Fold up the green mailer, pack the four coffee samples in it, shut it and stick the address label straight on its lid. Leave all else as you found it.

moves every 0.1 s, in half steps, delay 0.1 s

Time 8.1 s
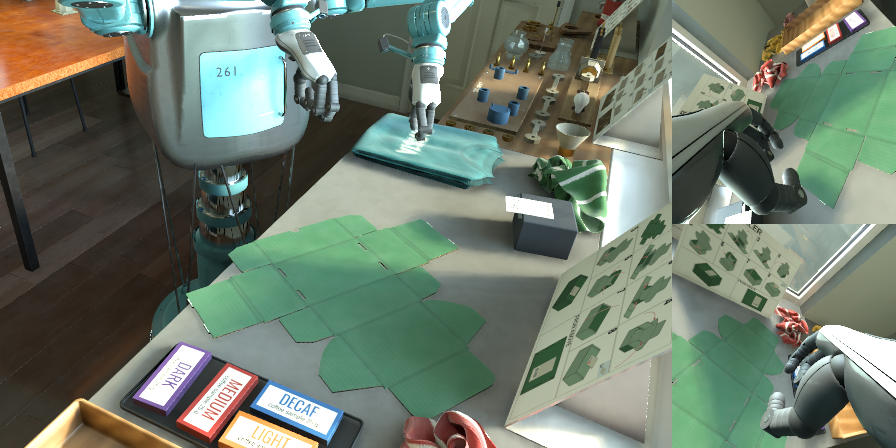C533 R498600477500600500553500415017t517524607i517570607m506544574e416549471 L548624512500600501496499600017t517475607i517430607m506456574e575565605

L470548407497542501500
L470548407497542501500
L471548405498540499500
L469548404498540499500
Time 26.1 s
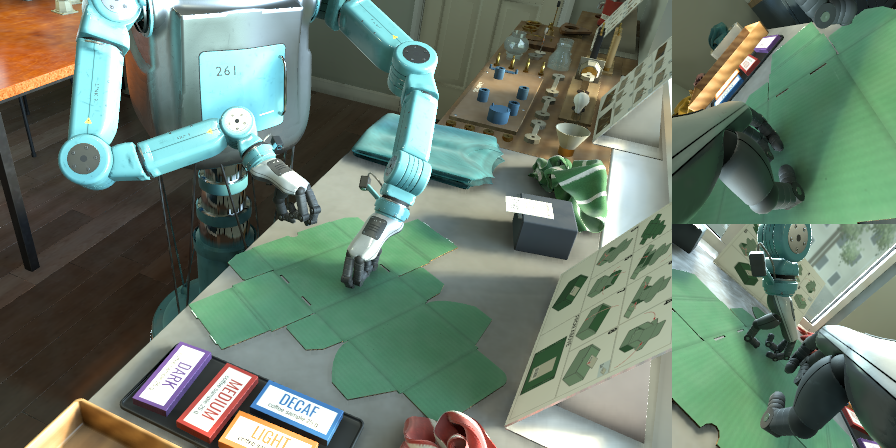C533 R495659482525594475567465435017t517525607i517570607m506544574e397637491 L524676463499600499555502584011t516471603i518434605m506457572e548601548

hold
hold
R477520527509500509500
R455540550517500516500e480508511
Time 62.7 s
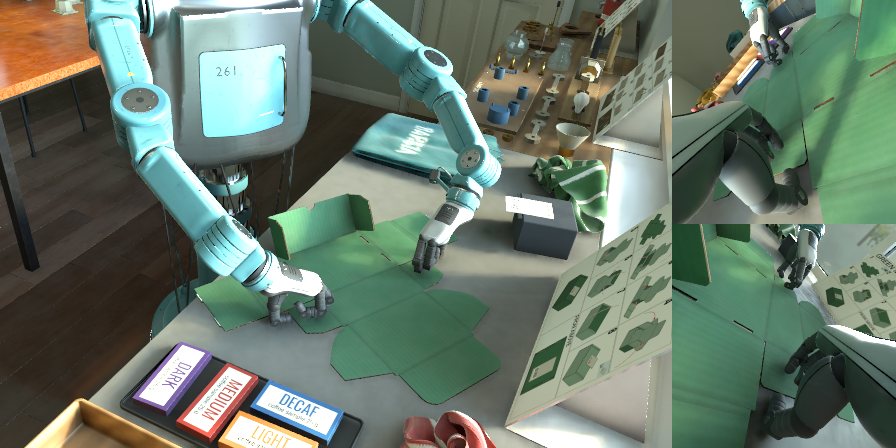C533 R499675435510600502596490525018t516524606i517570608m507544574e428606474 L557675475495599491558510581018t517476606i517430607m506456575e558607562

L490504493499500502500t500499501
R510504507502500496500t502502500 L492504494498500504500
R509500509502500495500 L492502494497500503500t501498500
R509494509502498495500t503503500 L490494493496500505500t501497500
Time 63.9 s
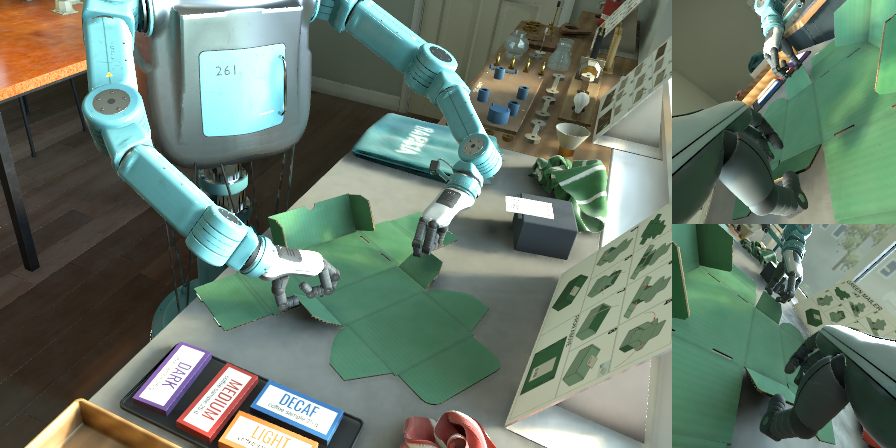C533 R501665437526596506593473525019t517523605i517570608m507544574e418606471 L555665473485596478556526579019t516477605i517430608m506456575e561607567

L491506496499500502500
Lt503494501
hold
Rt502504501 Lt503496502
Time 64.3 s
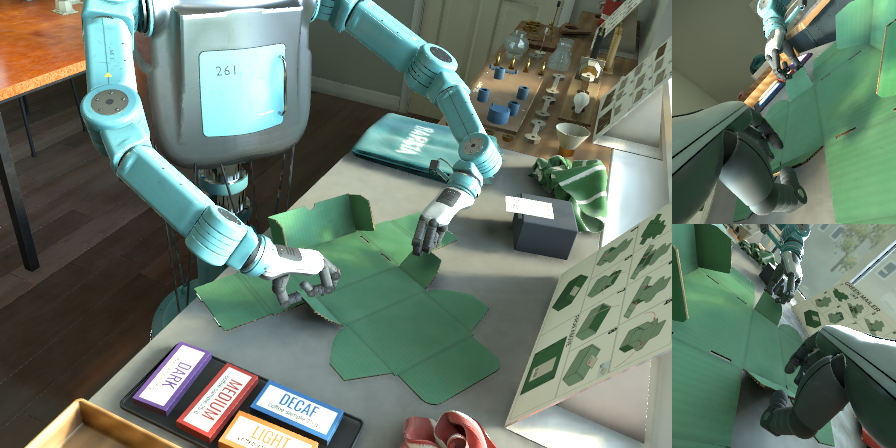C533 R501665437526596507593473524015t518526603i517570608m507544574e418606471 L554665473485596478556527579016t517474603i517430608m506456575e561607567

Rt502503502 Lt503496502
Rt501501504 Lt503497503
hold
R511502509502502496500t501500505 L486504492497500503500t502498503
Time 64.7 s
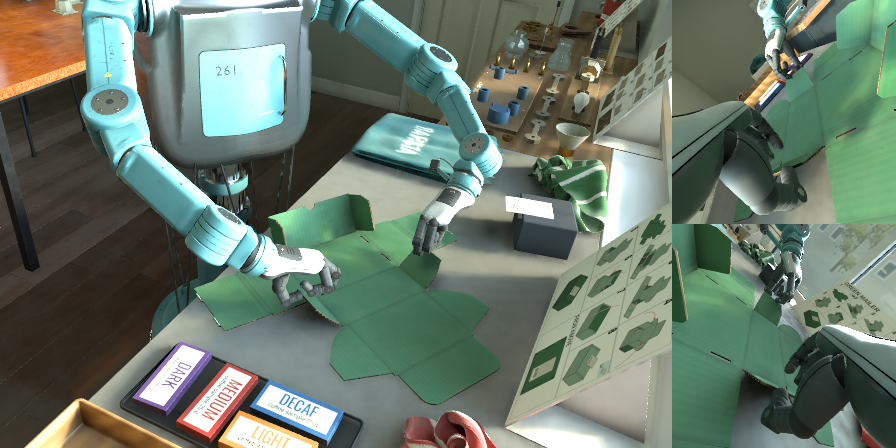C533 R501665437526596507593473524014t518528603i517570608m507544574e418606471 L555665473485596478555527579015t517474604i517430608m506456575e561607567

R518490515503504488500t501499505 L479492488490496507500t502497503
R526484521505508485500 L471484482487490509500t502497503
R531486523504512486500e474504495 L465486480489488510500
R535494525501514492500t501500503 L464494477493486506500
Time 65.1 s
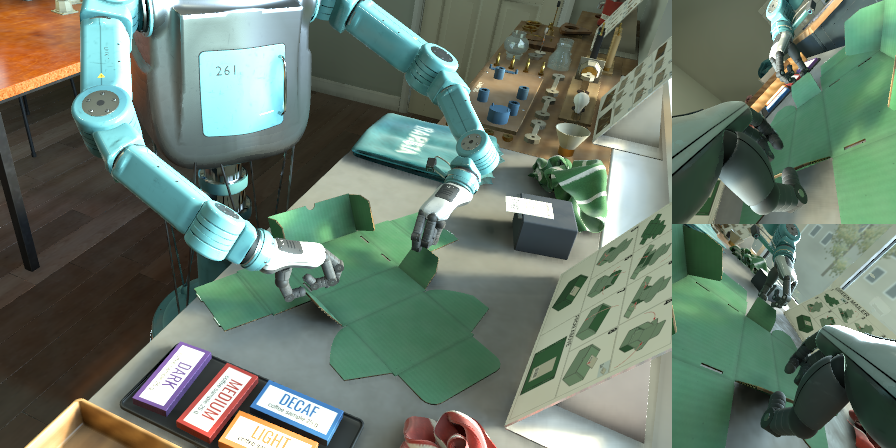C533 R505661439534594507592465520016t517525606i517570608m507544574e413606470 L551661471482594471550534579014t518473606i517430608m506456575e563608570

R537502526500518496500 L465504475497482503500t502501503
R537510526500522500500 L465510475500478500500t501504503
R536516523500526504500t500495503 L467514476505476498500t500507503
R532516517501524507500t499495502 L474508475505476498500t499505501e504450471
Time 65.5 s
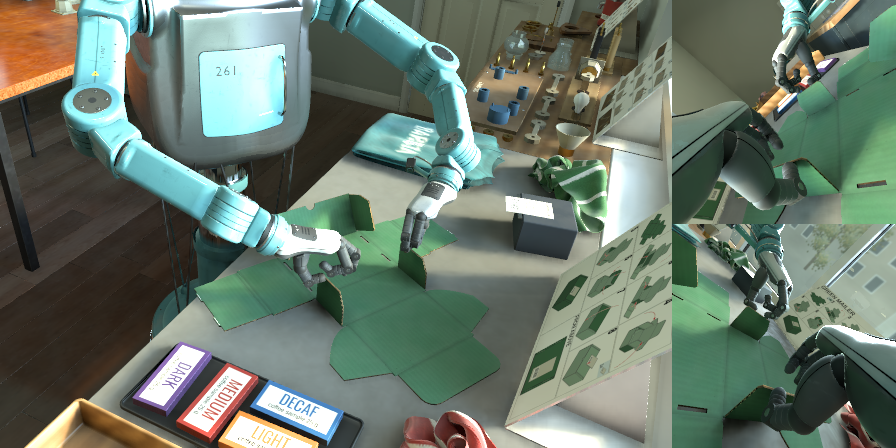C533 R512661444535594502593465506015t518526608i517570608m507544574e412604469 L544661466485594468539535585014t519473608i517430608m506456575e563605569

R522510510500520504500t500497501 L484510482505478498500t499504501e502446468
R516512503500520504500t499498500 L493514486505480498500t499502500
R516516499500518504500 L495516487505484498500e491462467
R515514496500518504500t500500498 L495514487505484498500t499500499e488502483
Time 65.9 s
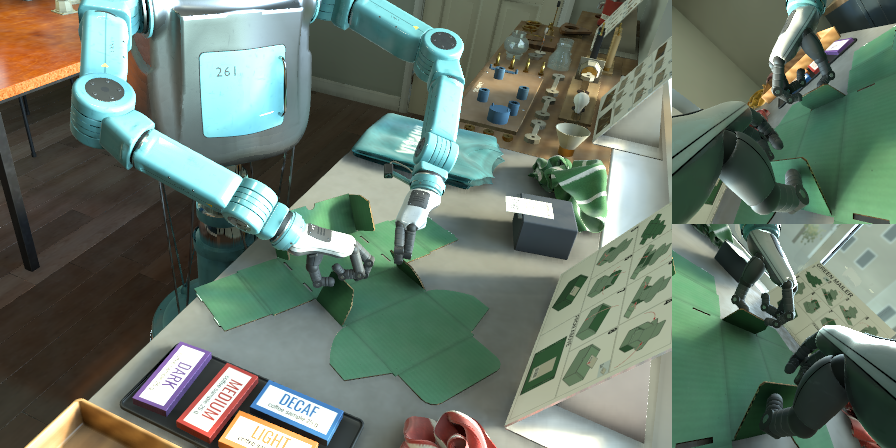C533 R517663445531595497595469491020t517522609i517570608m507544574e417598468 L541663462492595470526531592019t518477608i517430608m506456575e563595562

R514516502500518504500t500501498 L496516489504482500500e488538501
R514518508500518504500t500502498 L498518490503480499500t499499498e488552508
R510520507501518503500 L498520490503480499500e483554508
R507518499501518503500t500502499 L497520492502480501500t500499499e482550505
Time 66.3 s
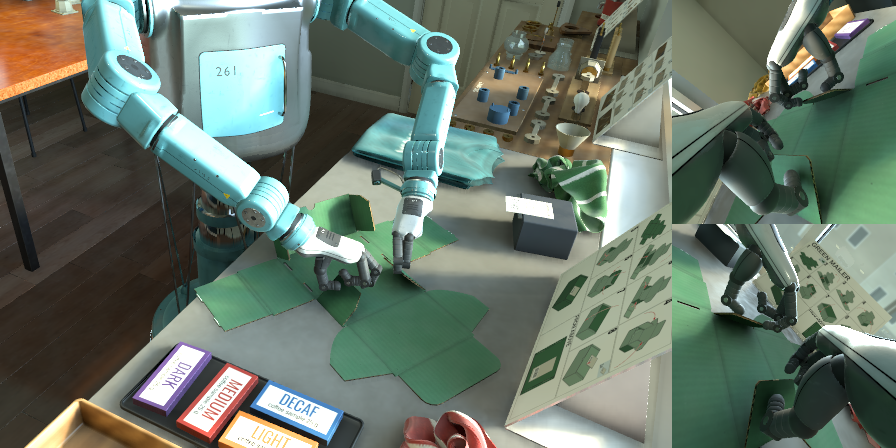C533 R519666446528596494594471481019t517523607i517570608m507544574e425588468 L540666460496596472516528595019t517477607i517430608m506456575e561601562

R504520495500520504500e551476523 L497520492503480499500e481542502
R504522495500520504500e534496518 L497522492503480499500t500499500e481534498
R503520499500514504500e521504512 L498520495503486499500e485522495
R502516501500506504500t501501500e512508508 L499514497503494499500
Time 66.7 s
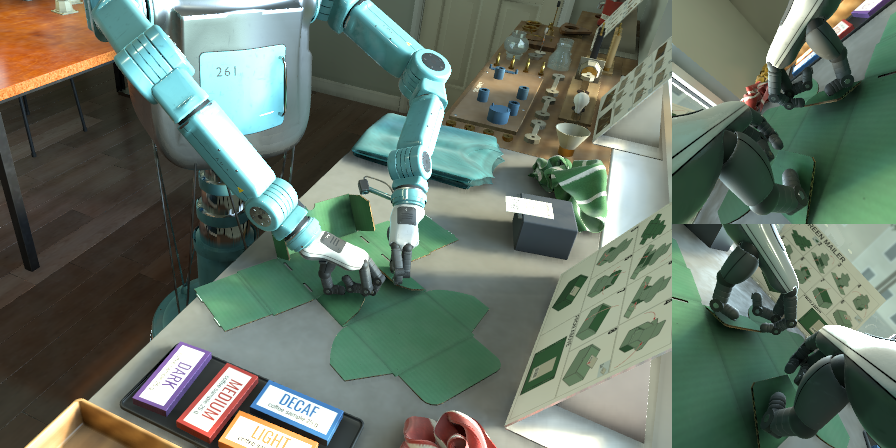C533 R520671445525596491590474466017t517524606i517570608m507544574e437582473 L540671459500597474500526597017t517476606i517430608m506456575e556611562

R500502500499498502500 L500500500501504498500
R496484498499490497500 L503482503496510500500
R490470498499480493500t500499501 L507470508493520501500
R485466495501472494500 L511466514496530500500
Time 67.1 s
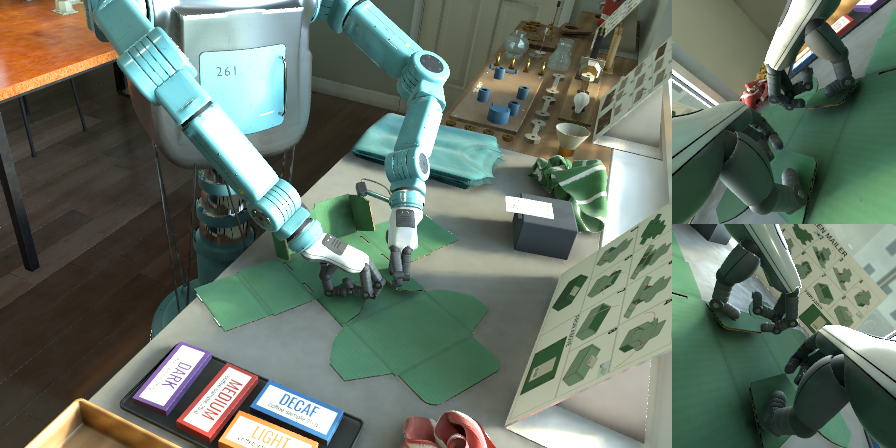C533 R520670445524597491591474468016t517525606i517570608m507544574e435582472 L540670459500596474502526596017t516476606i517430608m506456575e557609562

R480470491500470496500 L515470516497530501500e527434499
R478480486499474497500 L518480515497524501500e517454501
R480488486500478500500 L520488514500520500500
R481492489500478500500 L518490513501520498500
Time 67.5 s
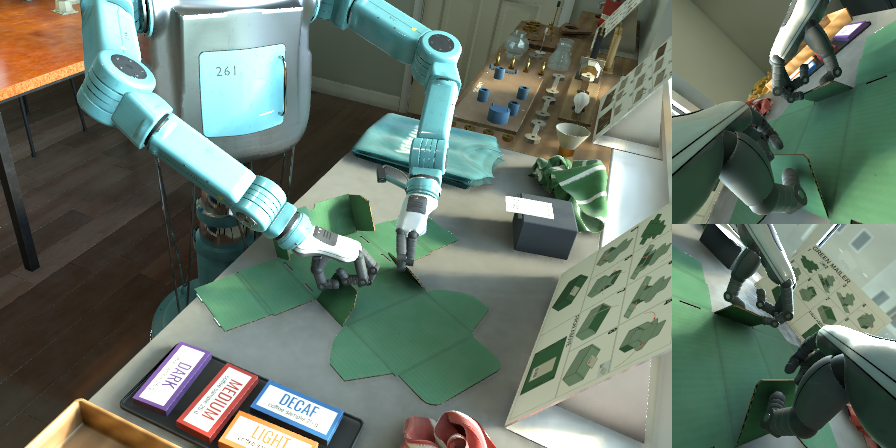C533 R516664443529596496595471489017t517524607i517570608m507544574e418594467 L543664462494596471523529593017t516476606i517430608m506456575e563598564

R479490488500476500500 L515490516502526501500
R470486484500468504500 L523484522504534500500
R464476482500460509500 L530476527506540496500
R465466484499464511500e516480499 L528464526509536495500
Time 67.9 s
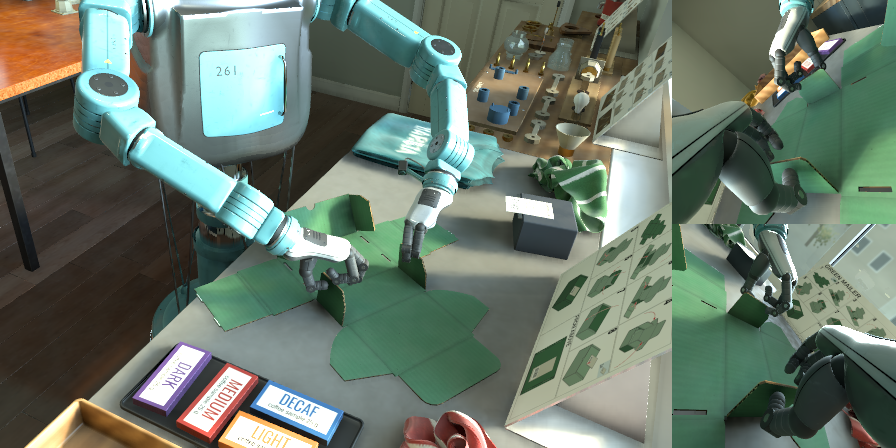C533 R511661441527596501596473506017t517524607i517570608m507544574e416599468 L547662465489596475539527588017t516476606i517430608m506456575e562603566

R473460488499474511500 L521460521510528493500
R486472492499488508500 L512474512507514494500
R496490498500496504500 L505492504
hold
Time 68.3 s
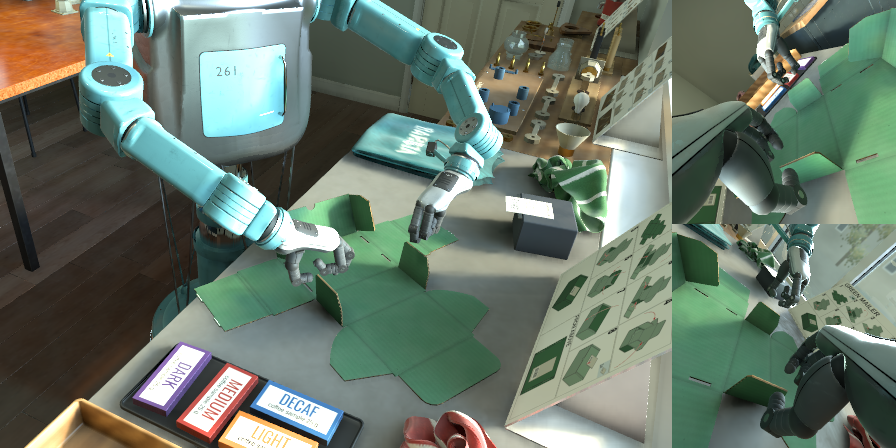C533 R505655438520598505595479525017t517524607i517570608m507544574e419594468 L551655470488598482557521580017t516476606i517430608m506456575e563600565

R500500500500500500500
hold
hold
hold
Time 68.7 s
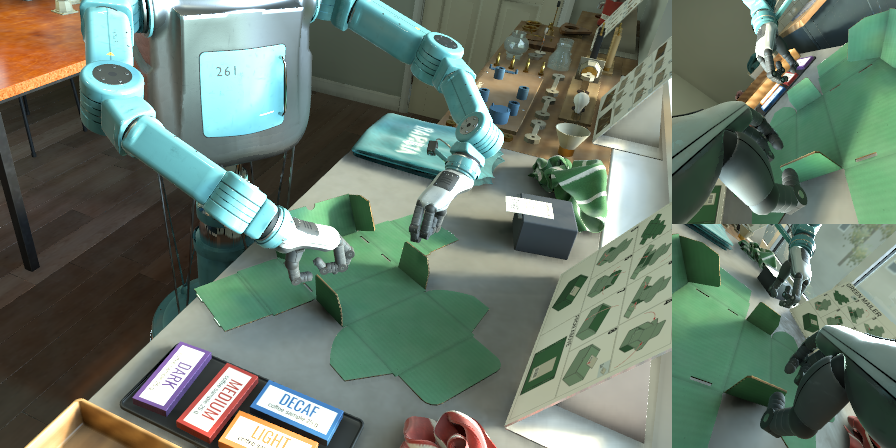C533 R505655438520598505595480525017t517524607i517570608m507544574e419594468 L552655470489598483556521580017t516476606i517430608m506456575e563600565

hold
hold
L499502497
hold
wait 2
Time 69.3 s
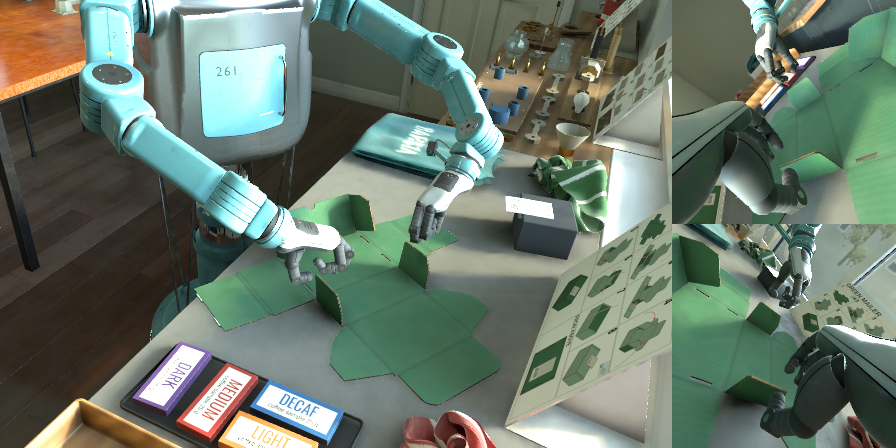C533 R505655438520598505595480525017t517524607i517570608m507544574e419594468 L551655470489598483556521580017t516476606i517430608m506456575e563600564

R462512500499496502500 L516512538503504499500
R421524499498494504500 L530524575503508497500
R402530499498492504500 L535528593503510497500
R403528500500492504500e425502492 L533526592505510498500
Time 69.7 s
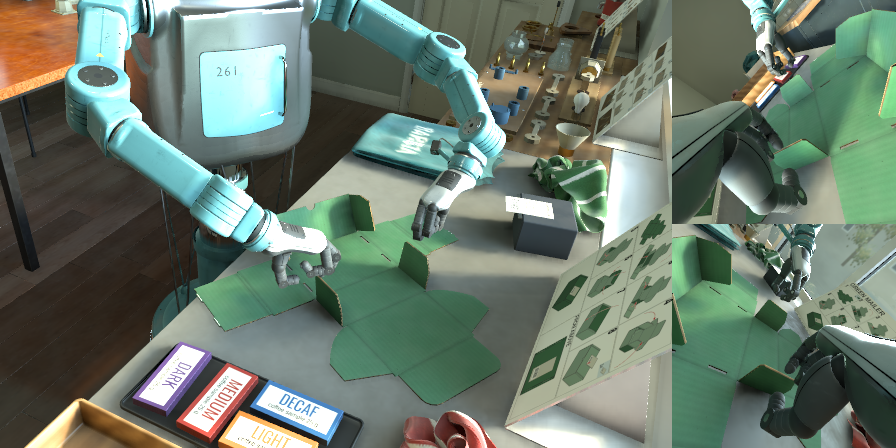C533 R495658438518598505594481528017t517524607i517570608m507544574e407596465 L556658480490598485560519578017t516476606i517430608m506456575e567601575

R403530500499492506500e427498495 L536528589505508498500
R403528500499492506500e429500501 L536528589505508498500
R405530501499492506500e433504507 L534528590505510498500
R410526499500492504500e441504508 L532526585505508498500
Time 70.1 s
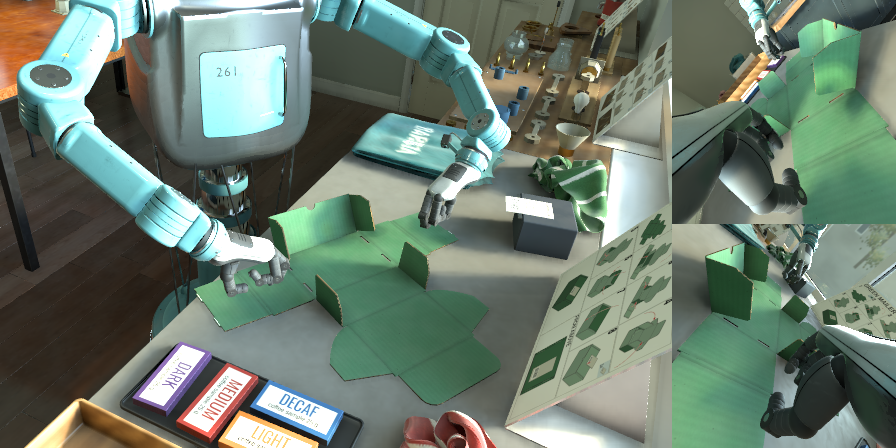C533 R474664438514599505593485534017t517524607i517570608m507544574e391596465 L563664500491599488565515575017t516476606i517430608m506456575e572602589

R423524500500494504500e453504507 L528524570504506500500
R441518499498496504500e464502508 L522518554503506499500
R467510500499496502500e483500503 L512510532
hold
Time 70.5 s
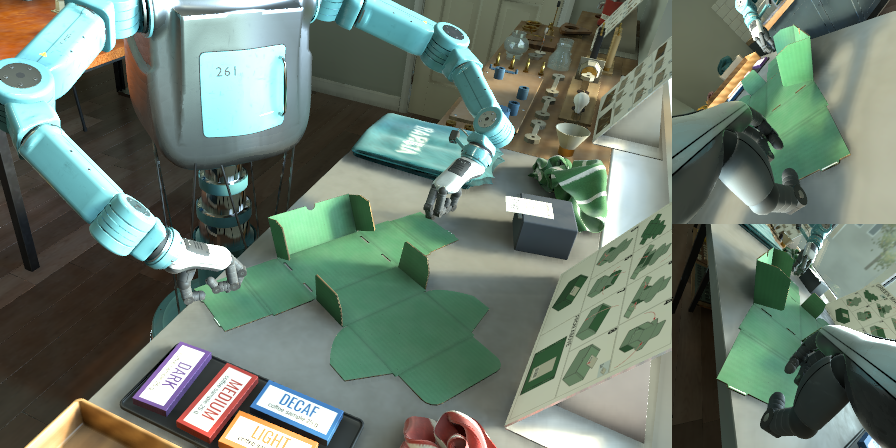C533 R460668438512599504592487537017t517524607i517570608m507544574e384596467 L568668513491599491568513572017t516476606i517430608m506456575e573602597

hold
L501500498
R500504500 L500502500
R498518499 L500518500
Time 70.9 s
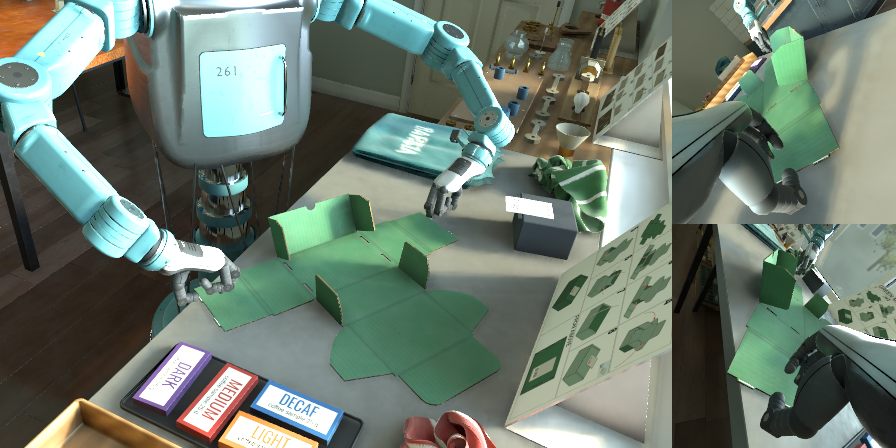C533 R458669438512599505592488538017t517524607i517570608m507544574e383596467 L569669514491599491569512572017t516476606i517430608m506456575e573602597

R498532499501500503500 L500534500
R500534500 L498536499503500499500
R501526503498500504500 L497526497503500497500
R508514506 L492512494
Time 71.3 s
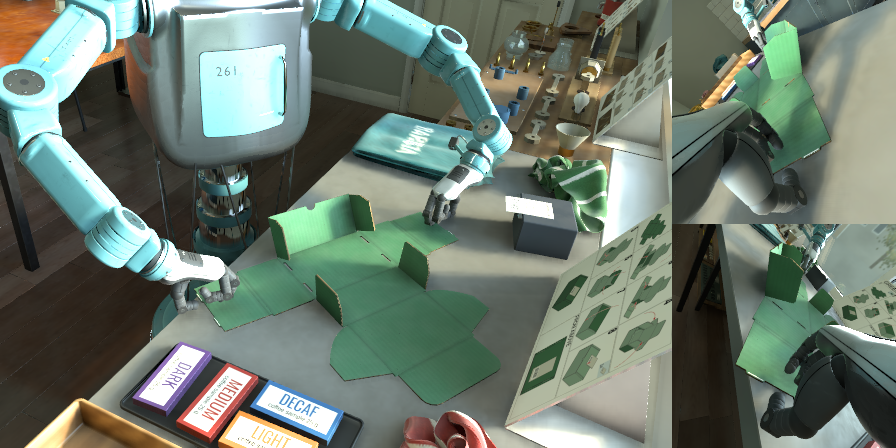C533 R458674438510599505592488538017t517524607i517570608m507544574e386599467 L569674514492599492569512572017t516476606i517430608m506456575e572604596

R515506511 L484506491
R520506514 L480506486
R518506515 L479504488t501500501
R513504510 L485504493
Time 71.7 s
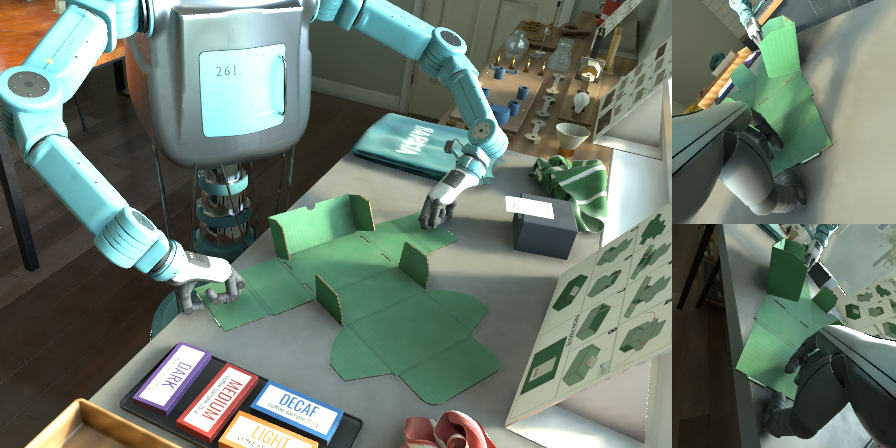C533 R461675440509600504592490538017t517525606i517570608m507544574e387599467 L566675512493599493569510572017t516476606i517430607m506456575e571605594

Lt501500501
R506504507503500497500 L491504496499500502500
R506500507502500495500 L491500496498500504500t502499501
R507492508502500495500 L491492496496500505500
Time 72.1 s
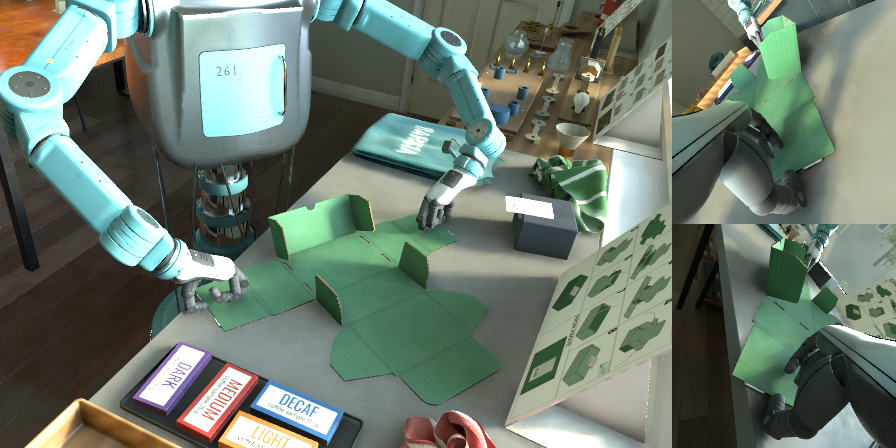C533 R462675441509599504592490538019t516523607i517570608m507544574e387600467 L565675512493599493569510572018t516477607i517430608m506456575e571605594

R509482509502500495500 L491484496495500506500
R510472507504500491500t501502498 L489474495492500507500t502496499
R510466507506500487500t501503497 L488466492491500511500e505490509
R513462510508500482500 L486460492487500514500t502494497
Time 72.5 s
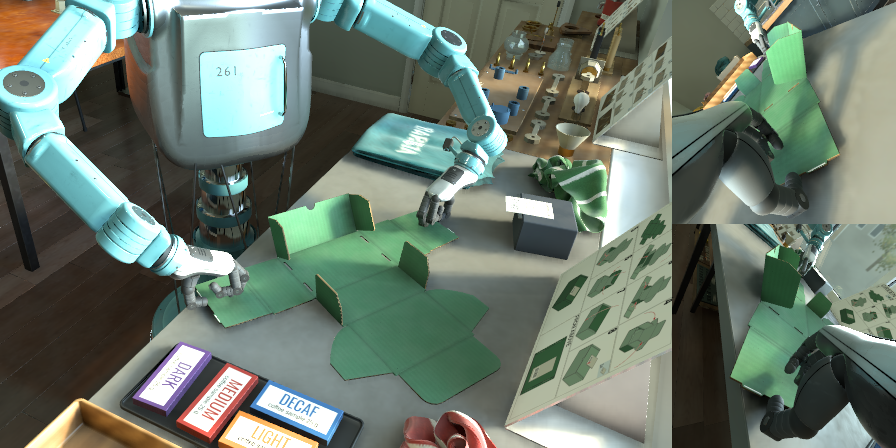C533 R462671441515599506591484537020t516522608i517570608m507544574e384599468 L564671511489599488568516572022t517480609i517430608m506456575e572604596

R515462511509500480500t502504497e486496502 L484460491484500515500t502492496
R513476510t501505498 L486474492489500510500
R509492509502498495500 Lt501491496
hold
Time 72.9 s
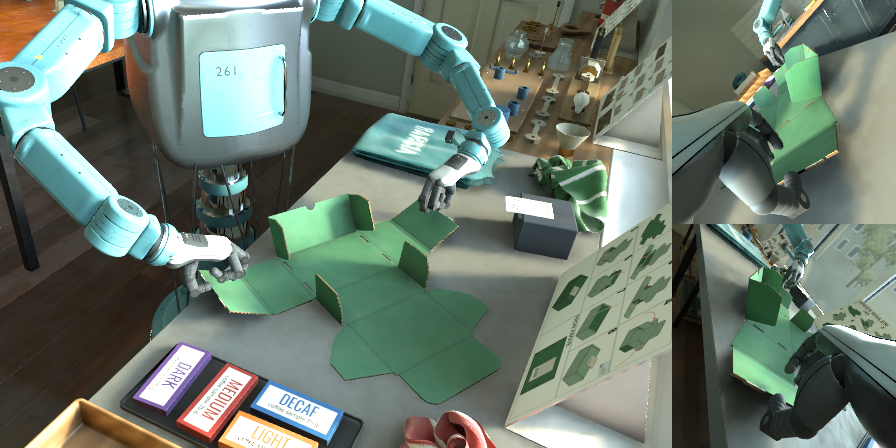C533 R464664442524597510589474537019t517523605i517570608m507544574e382598468 L563664510482596481566526570020t517478606i517430608m506456575e572603599

R506502505503500499500t502504499 Lt501492497
Rt502505499
Lt500493499
R506504505
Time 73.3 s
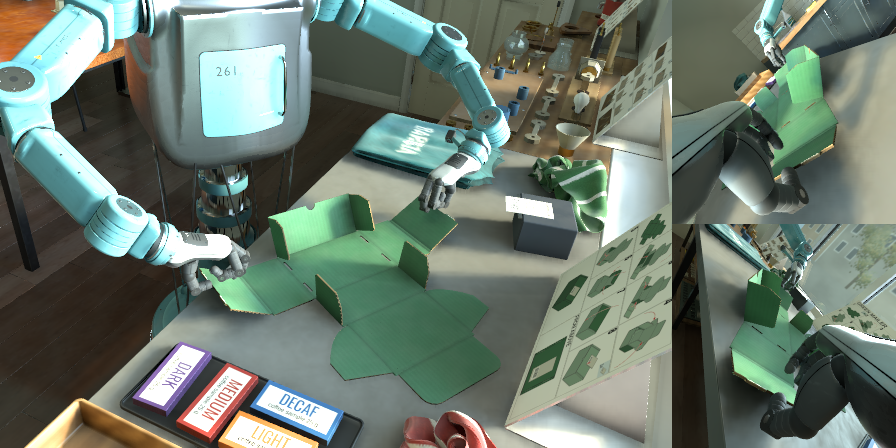C533 R464664442525596510589473536018t517524605i517570608m507544574e382598468 L563664510482596481566527570016t518475603i517430608m506456575e572603599

Rt501504500 Lt500495501
Rt501504501
R511494509502500495500t501503501 L486496492496500505500t500497502
R521478516507500485500t501503501 L479480488488500512500t500497503
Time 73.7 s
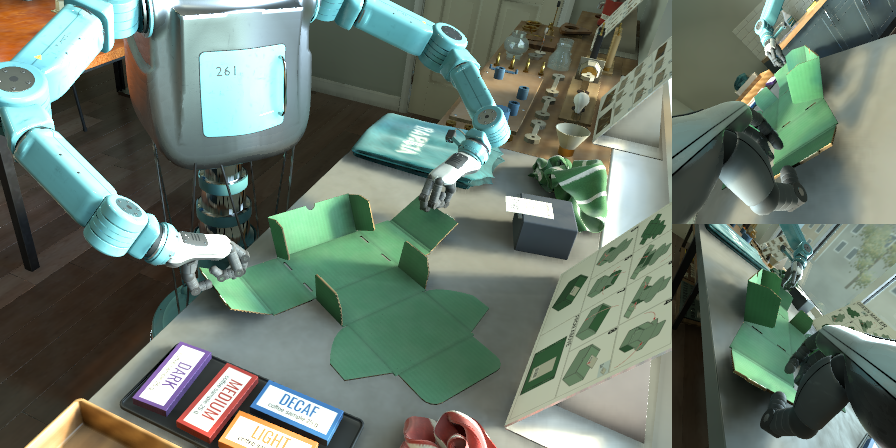C533 R464663442526596511589472536017t517524605i517570608m507544574e382598468 L563663510481596480566528570015t517474604i517430608m506456575e572603599

R528468521510500478500t501503501 L470468484484500517500t500498503
R532468526512498475500e492530512 L465468480480502520500t500498503
R534474527512500475500t501503502e496540514 L464476477480500520500t501498503
R536482527511500476500e500540515 L462482476483500519500t501499503
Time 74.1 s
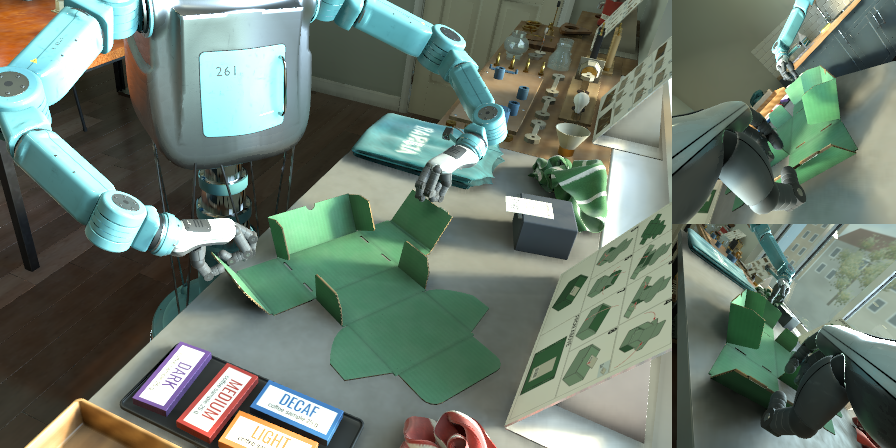C533 R470655447541589517583455534015t517527605i517570608m507544574e380603470 L557655506469589467561545565014t517472606i517430608m506456575e571606601

R538488528510500478500t501500502e507538514 L459488475484500517500t501501503
R540494529508500482500e511538514 L455496473487500514500t501503502
R532502521502500496500t501497502e512526508 L466504478497500503500t501505502
R516512507493500516500t500496502e511500496 L486512487512502488500t501506502
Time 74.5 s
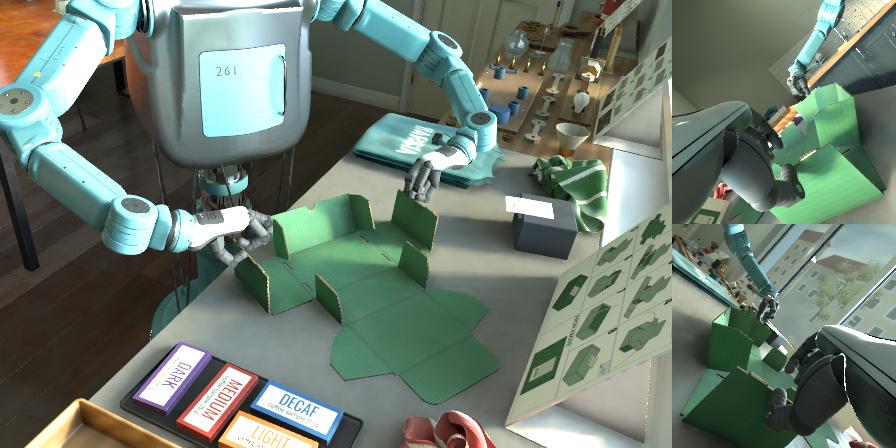C533 R478653452550584521578445531013t518529606i517570608m507544574e382609472 L549654501463584461558554561014t517473607i517430608m506456575e570609599

R503516499490500522500t500502501i501495500 L502510496516500483500t500501500i501505500
R495510496493500515500t499499499 L507508503512500488500
R493506497496500509500t499500499i500495500 L506508507507500494500t500498498i501505500
R495504498497500507500i500495500 L505506504504500495500t500499499i500505500
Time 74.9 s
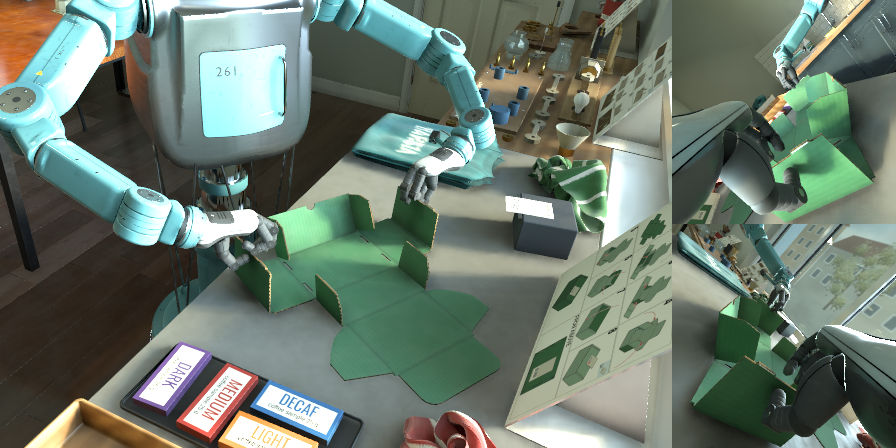C533 R477656451540590517584457534013t517527606i518565608m507544574e382607471 L550656501470590469562543566014t517474607i518435608m506456575e571606597

R495506498498500505500i500495500 L505506504504500495500i500505500
R492508499498500505500i500495500 L504506506504500495500i501505500
R492508499498500505500i500495500 L504506506506500496500i501505500
R494506499498500505500i500495500 L504506506506500496500i501505500
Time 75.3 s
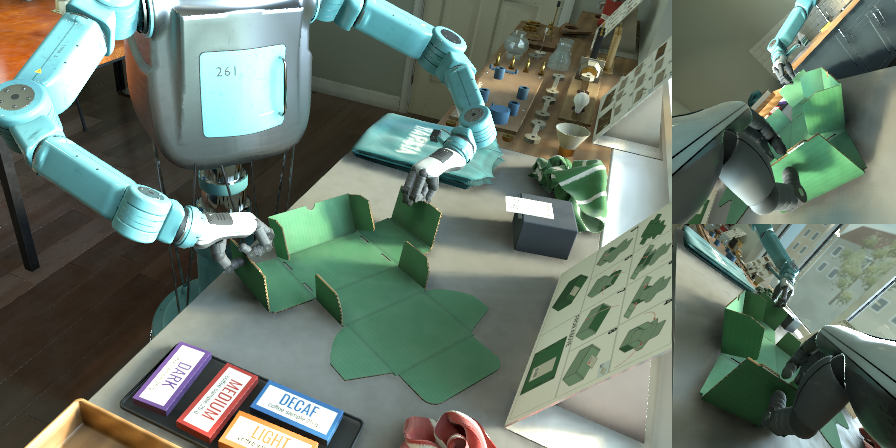C533 R476657451536592515585461535011t517526606i518560608m507544574e382606470 L551657503473592472563539567011t517474607i518440608m506456574e572605598

R495506498497500507500i500495500 L505508504504500495500i500505500
R495506498497500507500i501495500 L505508504504500495500i500505500
R495504498i501495500 L503504503503500497500i500505500
Rt500502499i500499499 L501502503t500498499i500501499
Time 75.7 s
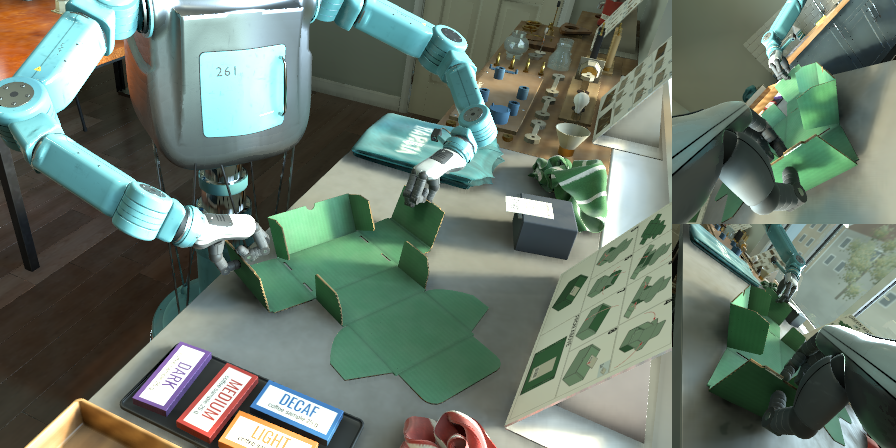C533 R474658450532594513587466536008t517526606i519554608m507544574e382605470 L552658504476594475564535568008t517474607i519446608m506456574e572604597

Rt501505499i500498498m500500499 Lt500495499i500502498m500500498
Rt501507498i501496497m500500497 Lt501492498i501504497m500500497
Rt501508497i501495496 Lt501492497i501505496m500500497
Rt501506497i501496497m500500497 Li501504497m500500497
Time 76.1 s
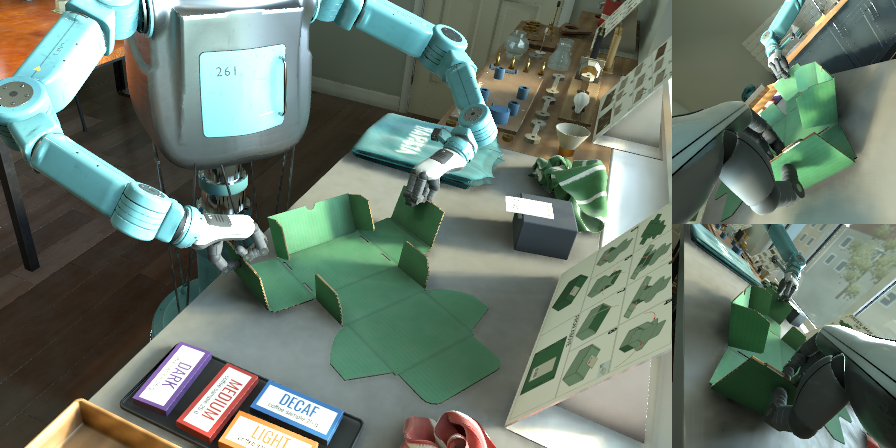C533 R474658450532594513587466536002t517530607i520549605m506545573e382605470 L552659504476594476565534568001t517469607i520450605m506455573e572604598

Rm500500497
Rm500500497 Li500501500m500500497
R506496505501500503500t501508496i501494499m500500497 L494492495501498498500m500500497
R515478511499500506500i501493498m500500497 L485476489503498497500m500500497
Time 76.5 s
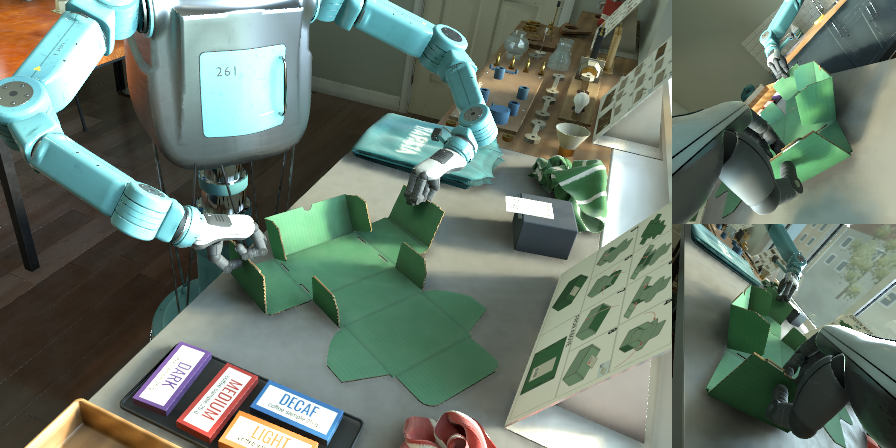C533 R474658450531594513587467536000t517533606i520550605m507546569e382605470 L552658504477594476565533568000t518467606i520451604m506454571e572603598

R525462518498500505500t501506497m500500497 L475462482503500497500m500500497
R533454524i502492495m500500497 L465454475503500499500m500500497e506472481
R542452528m500500497 L459450470
R547454532502500495500i502490492 L453452468496498505500m500500497
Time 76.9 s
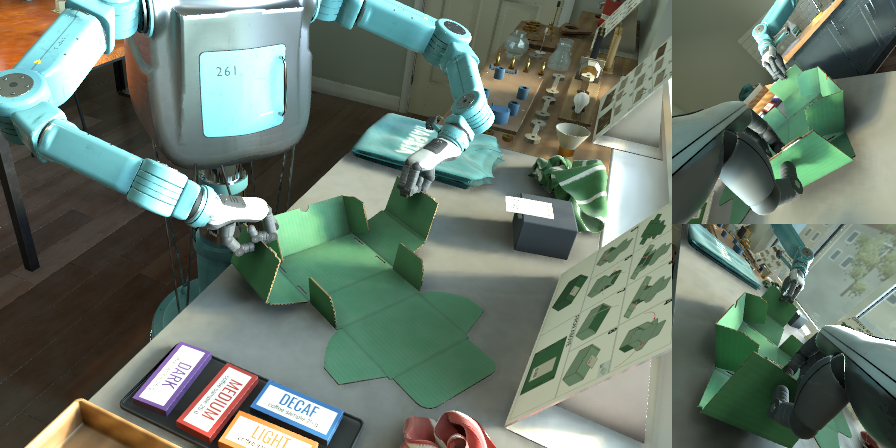C533 R480649454528595512588470537000t516534606i519553609m507546565e384600468 L546649500479595478566530569001t518468607i520452604m506452569e573598594

R549460533504500491500e516490494 L450460466492498507500
R550466534505502489500t503504498m500499498e520494494 L450468466492500507500t501492496i501508497m500500498
R550476534505502489500e524500496 L452474465492500507500t501494497m500501498
R550484534505500489500t502503499i502487490 L452482465492500507500t502494498i502512494
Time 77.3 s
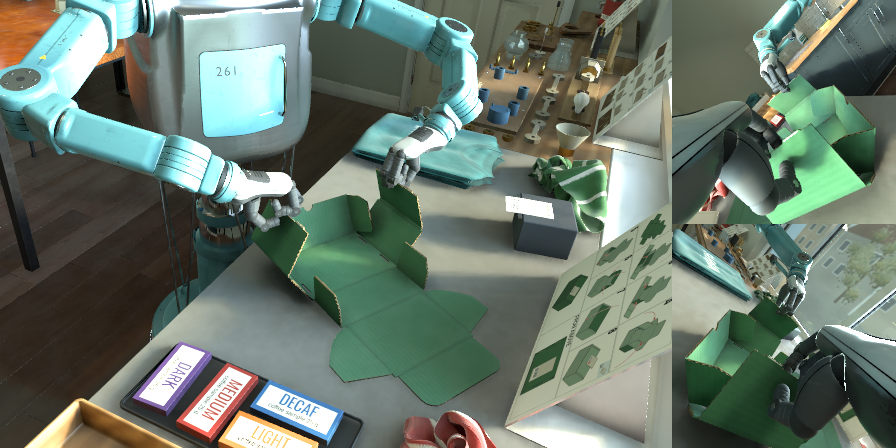C533 R491641461534593514586463536000t516535605i520554610m507545563e388598467 L535642492475593474564536567001t517466606i520447609m506452567e573598589

R547492532504500491500 L453490468494500508500i501512492m500501498
R542498528503502493500 L458498472495498506500
R523502513502502496500t503501501 L479502484
R482504485498500505500 L520502514504500495500t502497499i503514489m500501498
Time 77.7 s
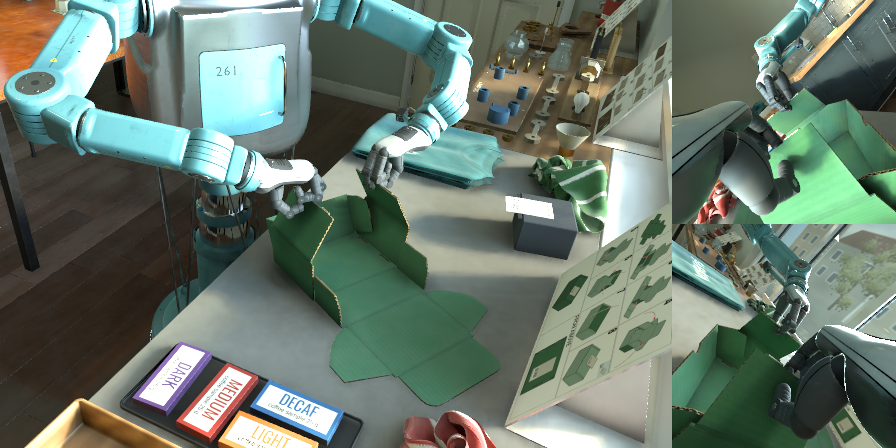C533 R498639467538591516584459535000t516535604i518555610m507545562e392599466 L528640487472591471563541566001t516465605i518445610m506453565e572599585

R450506464494500513500 L552504535510500492500e512478527
R442512458496502514500 L557510539511498490500
R447516463496502514500 L552516535511498490500
R450518466496500514500 L550518534511500490500
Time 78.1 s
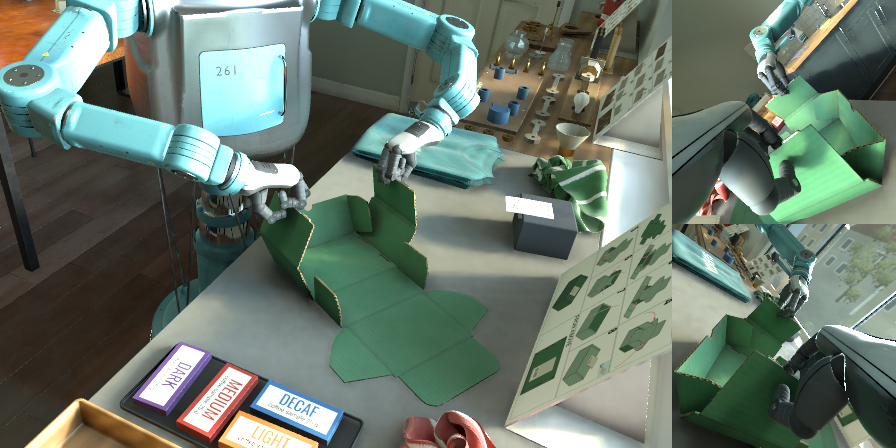C533 R489640460530595513587468536000t516534606i519552608m507545562e389597466 L537640493478595477565532569000t517466606i520449607m506454563e573595589

R458516472495500511500t501502500i501493495 L544514529508500493500t501498499i501506496
R476510485t500501499i500500501 L525508518504500495500t500499499i500500501
Rt499500499i499503502 Lt499501499i499497501
Rt499498500i499504502 Lt499502500i499496501
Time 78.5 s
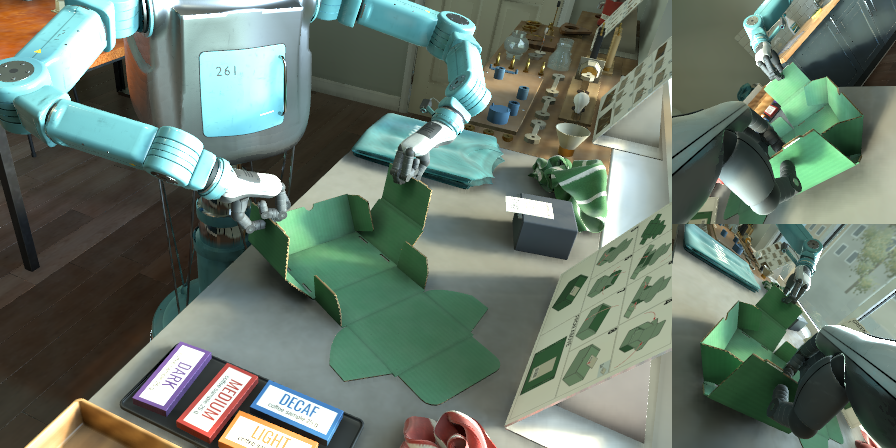C533 R482643456524597510589474537000t517534606i519551608m507545562e385595466 L544643498482597482567526570000t517466606i520450607m506454563e574594592

Rt500497501i500504501 Lt500503500i500496501
Rt500497500i500504500 Lt500503500i500496500
Rt500495500i499508499m500499503 Lt500505500i499491500m500501503
Rt501496500i499508499m500499506 Lm500502507
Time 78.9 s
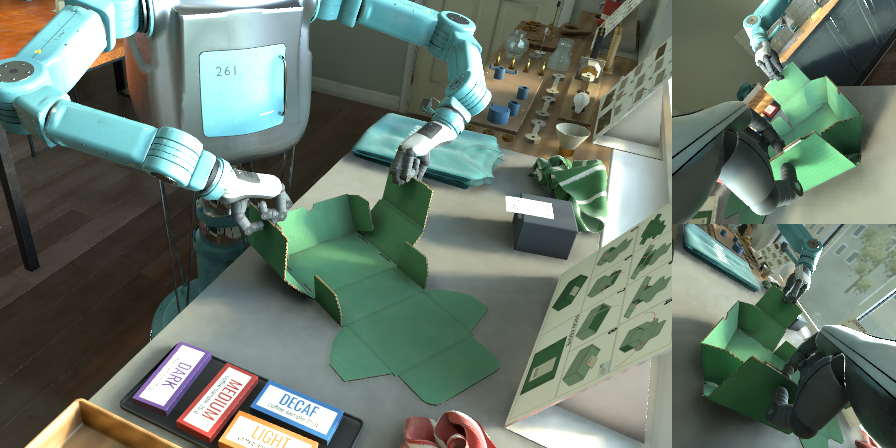C533 R482643456524597510589474537004t516531606i519556609m507545562e385595466 L544643498482597482567525570004t517469606i519445607m506454563e574594592

Rt501497500 Lm500502507
Rm500500506 Lt501501500m500501507
R500488500m500500506e500486496 L500488500m500500505
R500460500 L500460500m500500502
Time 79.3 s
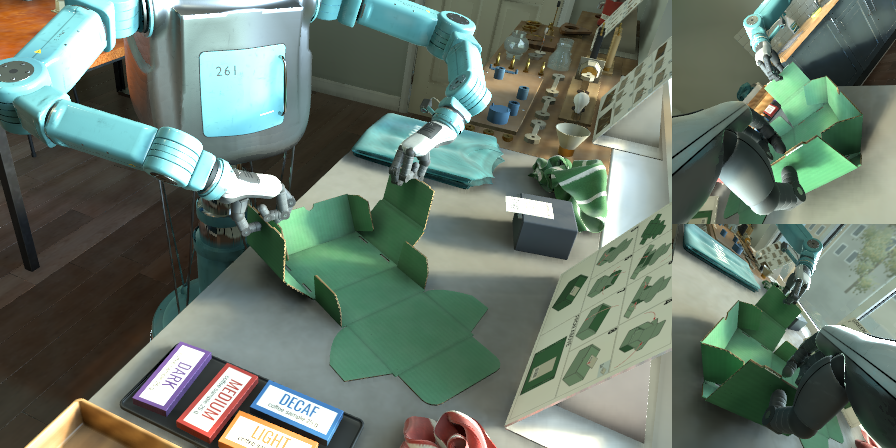C533 R482643456524597510589474537011t517527606i518563608m507543570e385595466 L544643498482597482567525570010t517473606i518438607m506457572e574594592

R501434498m499500503 L500434500m500500502e506468501
R500424500 L500424500e506462501
R500434500t500501500 L500436500t500499500
R500464500t501502500 L500466500t500497500
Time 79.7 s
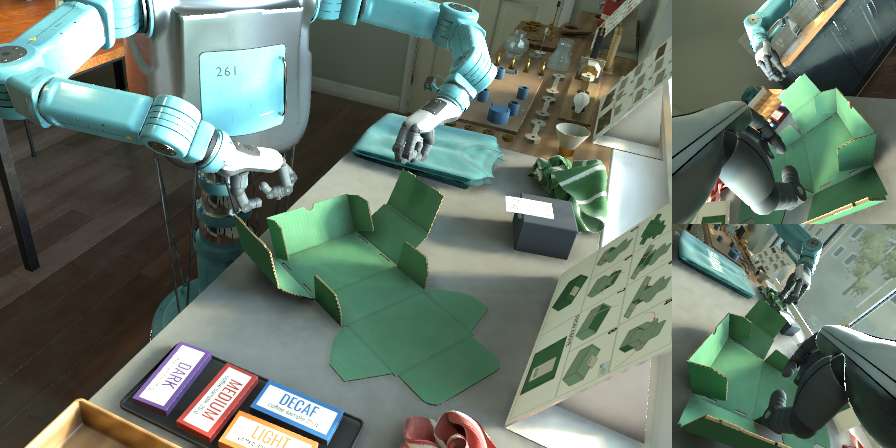C533 R482628456524597510589474537011t517527606i518563608m506543574e384588465 L544628498483597481567525570010t517473606i518438607m506457574e575587593

Rt501504500 Lt500496500
Rt500503500
hold
L500500500t500500501i499499502
Lt501505508i499492510m500500508
